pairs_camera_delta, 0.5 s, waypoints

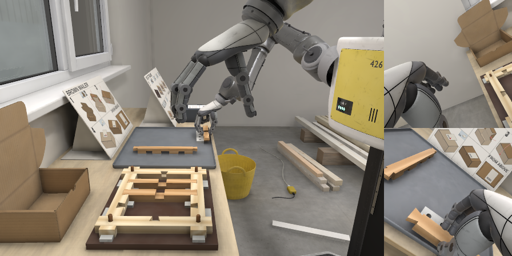R 66 18 1288, -1 95 31, -100 -1 -1, 19, tips 16 34 134, 25 69 134, 7 69 135, -11 45 61. L 39 -29 477, -1 95 30, 98 -6 21, 104, tips 9 10 133, 25 -112 135, 6 -113 135, -11 -113 131. Base. Camera 448, 1 -95 -31

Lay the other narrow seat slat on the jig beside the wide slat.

R: position x=-14 y=-43 z=-76 rotation rx=+0.1 ry=-8.9 rz=-3.1 grip=-15 thumb thumb_x=+2 thumb_y=+24 thumb_z=-9 index index_x=-1 index_y=-9 index_z=-2 middle middle_x=-1 middle_y=-12 middle_z=-5 ring ring_x=+0 ring_y=+1 ring_z=-1 | L: position x=+1 y=+0 z=-1 | base forward=+0 left=+0 turn_left=+0.0
